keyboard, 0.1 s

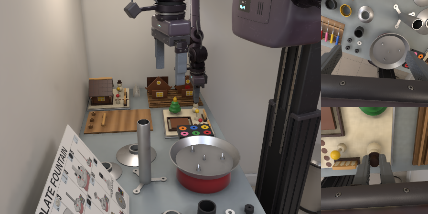R 159 582 1294, 0 100 0, -10 0 100, 15. L 20 239 688, 0 100 0, -36 0 93, 110. Base. Camera 665, 0 43 90, 100 0 0

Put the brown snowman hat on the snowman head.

R> f2 x4
